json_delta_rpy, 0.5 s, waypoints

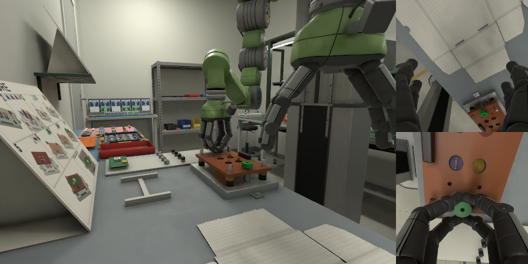R 352 -7 70, 0 0 -100, 99 14 0, 0, tips 20 -5 144, 18 7 145, -18 4 144, -18 -4 144. L 404 398 173, 0 0 -100, 83 -56 0, 126, tips 18 74 147, 18 -74 147, -18 -74 147, -18 74 147. Base. Camera 661 585 228, -38 -91 -16, -92 39 -1

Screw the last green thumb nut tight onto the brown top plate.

{"right": {"position": {"x": -1.0, "y": -0.3, "z": 1.3}, "rotation": {"roll": 0.0, "pitch": 0.1, "yaw": 61.9}, "grip": 0.16, "thumb": {"thumb_x": -1.7, "thumb_y": -13.8, "thumb_z": 2.5}, "index": {"index_x": 0.0, "index_y": 11.6, "index_z": 1.9}, "middle": {"middle_x": 0.0, "middle_y": 14.4, "middle_z": 2.1}, "ring": {"ring_x": 0.0, "ring_y": -14.3, "ring_z": 2.1}}, "left": {"position": {"x": -0.9, "y": -0.2, "z": 0.5}}}
